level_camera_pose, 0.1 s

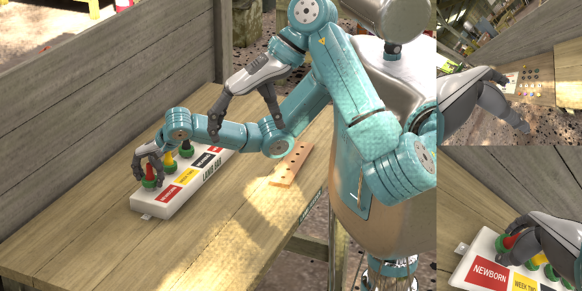R -212 1009 1640, 0 100 1, -79 0 61, 52, tips 15 13 125, 24 80 125, 7 80 126. L 37 557 1066, 0 100 0, 97 0 25, 96, tips 15 12 123, 21 -106 124, 4 -106 125. Base. Camera 1087, -1 48 87, 100 2 0
R447752660500600501421500561052t500500500i500500500m500500500 L509639516500600500597500525096t500500500i500500500m500500500 B500500500

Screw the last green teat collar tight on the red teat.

R447752660500600500401500517053m500499500
